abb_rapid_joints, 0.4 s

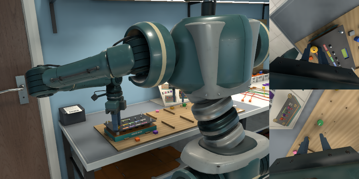R joints 70 47 -82 85 -103 82 -99, 508 -277 61, 0 0 -100, -68 -73 0, 38. L joints 70 56 -91 126 71 -83 119, 340 198 74, 0 0 -100, 73 -68 0, 25. Torso joints 416. Base. Camera -488 539 448, 86 -45 -24, -48 -88 -6
T_ROB_R: MoveAbsJ [69.9,47.4,-82.2,85.4,-103.2,81.7,-99.3], vmax, fine, tool0;
T_ROB_R: g_MoveTo 37.8;
T_ROB_L: MoveAbsJ [70.2,55.6,-90.7,126.2,70.7,-83.1,118.9], vmax, fine, tool0;
T_ROB_L: g_MoveTo 24.8;
Set_torso [415.8];
Set_base [0.0,0.0,0.0];

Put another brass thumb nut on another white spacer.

T_ROB_R: MoveAbsJ [69.9,40.3,-82.7,81.2,-104.5,81.8,-96.4], vmax, fine, tool0;
T_ROB_L: MoveAbsJ [70.0,55.7,-90.8,126.2,70.6,-82.8,118.9], vmax, fine, tool0;
T_ROB_L: g_MoveTo 0.4;
Set_base [-0.1,0.0,0.0];
